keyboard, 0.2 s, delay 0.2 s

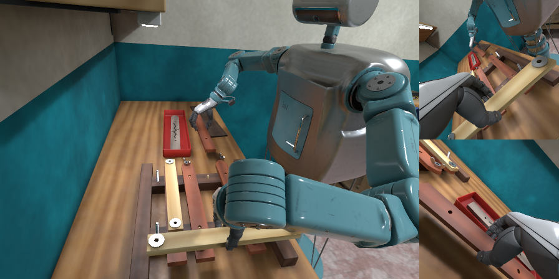R -1 450 950, 0 100 0, -98 0 -22, 36, tips 15 23 124, 22 73 125, 5 74 125. L 62 370 305, 0 100 0, 19 0 -98, 30, tips 16 -23 124, 22 -68 126, 5 -69 126. Base. Camera 520, 4 47 88, 100 -8 0

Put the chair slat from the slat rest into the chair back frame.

R> x15 L> x15
